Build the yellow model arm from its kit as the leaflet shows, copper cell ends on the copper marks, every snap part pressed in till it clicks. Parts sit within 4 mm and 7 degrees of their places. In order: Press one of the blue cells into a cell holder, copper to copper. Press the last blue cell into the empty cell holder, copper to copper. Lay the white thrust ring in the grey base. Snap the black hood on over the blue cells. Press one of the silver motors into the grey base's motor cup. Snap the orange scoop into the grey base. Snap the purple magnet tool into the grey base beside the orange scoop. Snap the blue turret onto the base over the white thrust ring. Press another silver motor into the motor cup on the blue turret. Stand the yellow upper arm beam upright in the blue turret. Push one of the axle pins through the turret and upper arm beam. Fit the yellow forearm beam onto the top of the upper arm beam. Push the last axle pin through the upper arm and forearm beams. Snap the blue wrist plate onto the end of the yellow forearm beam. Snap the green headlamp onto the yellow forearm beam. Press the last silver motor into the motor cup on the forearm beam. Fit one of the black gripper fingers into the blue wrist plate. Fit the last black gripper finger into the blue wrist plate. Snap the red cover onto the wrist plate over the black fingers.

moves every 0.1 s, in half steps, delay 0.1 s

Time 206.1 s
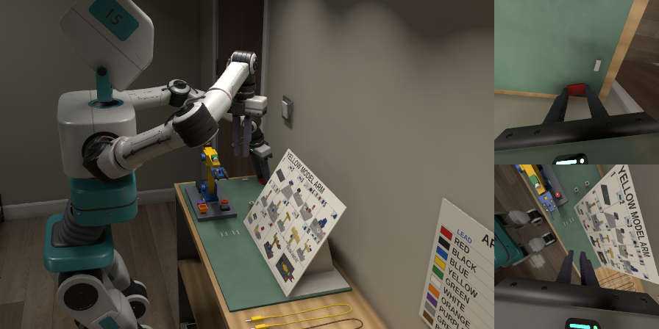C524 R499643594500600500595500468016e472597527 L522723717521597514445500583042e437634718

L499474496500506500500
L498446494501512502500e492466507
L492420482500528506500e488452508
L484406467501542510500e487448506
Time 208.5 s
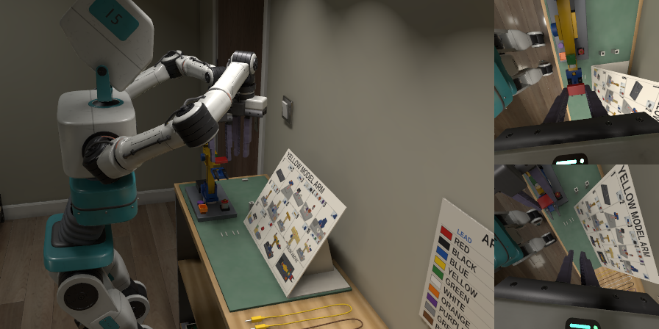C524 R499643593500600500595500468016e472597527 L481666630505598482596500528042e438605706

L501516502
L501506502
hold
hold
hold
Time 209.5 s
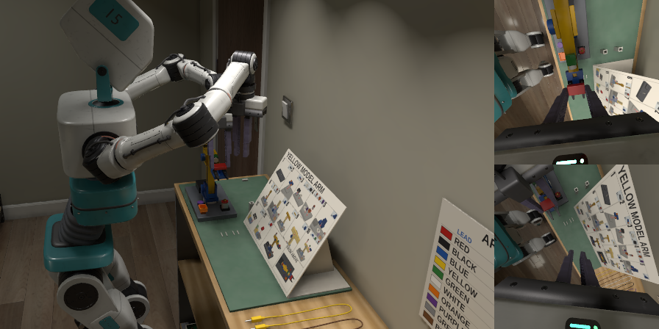C524 R499643594500600500595500468016e472597527 L482670631505598481596500527042e439607707

L500508500
L501510502
L501510502
L500510500
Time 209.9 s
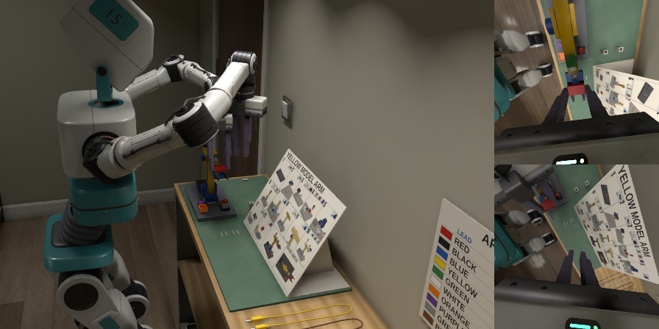C524 R499643594500600500595500468016e472597527 L482672631506598481596500527042e439608708

L498510501
L498510501
hold
L499504503
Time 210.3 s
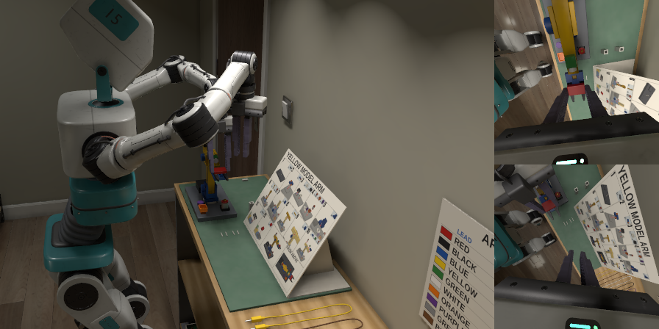C524 R499643593500600500595500468016e472597527 L482673630506598481596499527042e439608707

L499498503
L501494502
L501494502
hold
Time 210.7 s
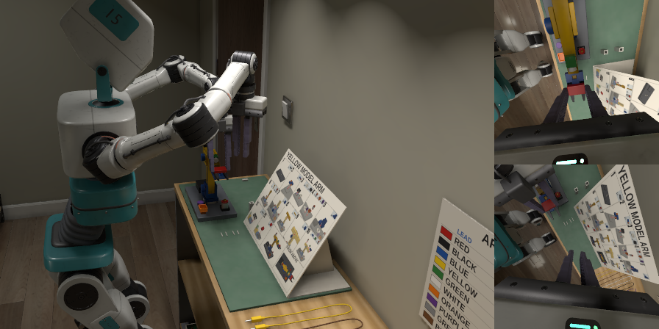C524 R499643594500600500595500468016e472597527 L482672631506598481596500527042e439608708

hold
L499500498500500500514
L500500500500500500508
L500500500
hold
L500496500
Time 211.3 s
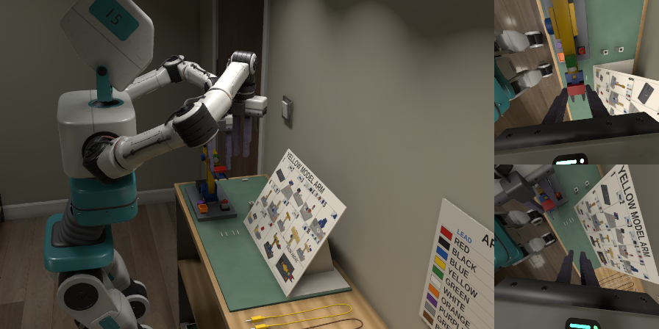C524 R499643594500600500595500468016e472597527 L482672631506598481596500527051e439608707

L499478498
L497456499e493474492
L487432505e483464500
L473420514500500500515e475464508
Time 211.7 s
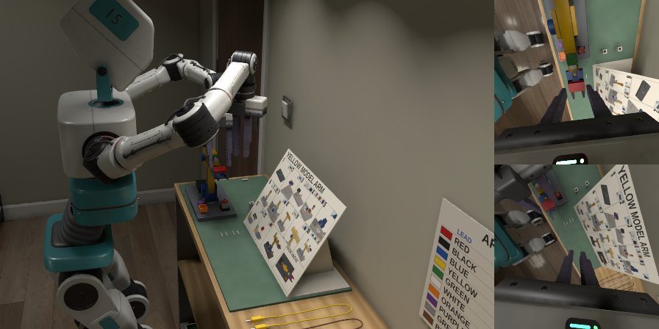C524 R499643594500600500595500468016e472597527 L481666631505598481596500527050e437603707

L465430521e472470518
L463448521e473476520
L472466516
L482482510
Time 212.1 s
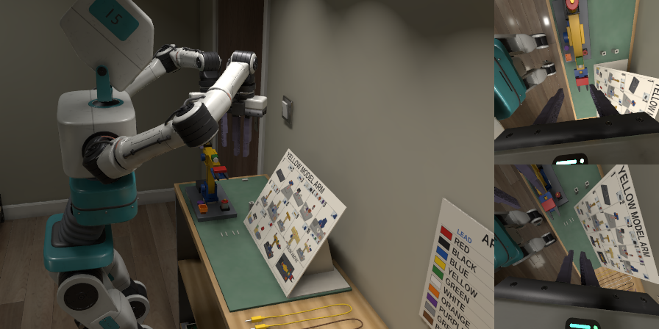C524 R499643594500600500595500468016e472597527 L474651635506598481596499528065e431598711

L493492505
L498498501
hold
hold
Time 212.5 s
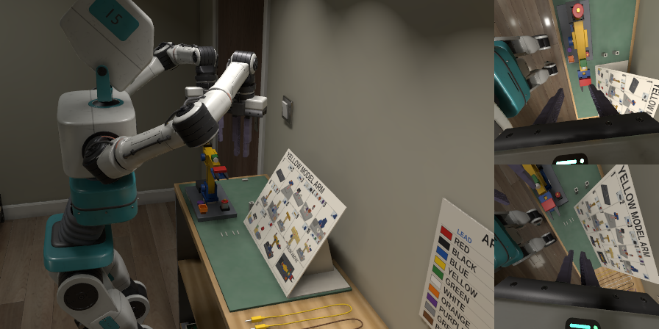C524 R499643594500600500595500468016e472597527 L472650636506598481596500527065e430598712

L500500500
hold
hold
hold
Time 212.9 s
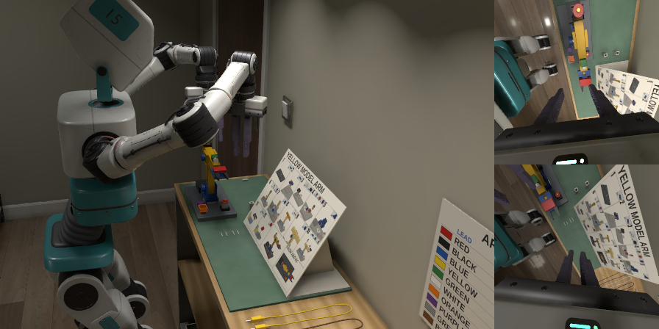C524 R499643594500600500595500468016e472597527 L472650636506598481596500527065e431598712

hold
hold
hold
hold
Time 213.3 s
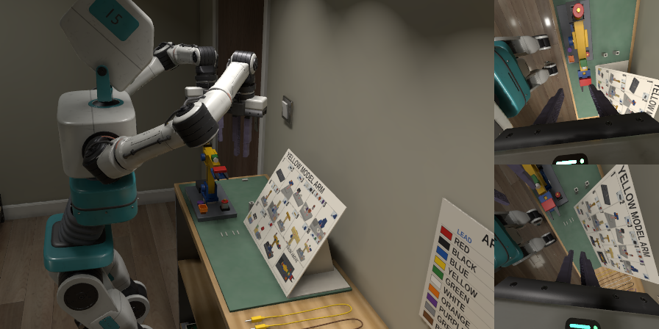C524 R499643594500600500595500468016e472597527 L472650636506598481596500527065e431598712

done
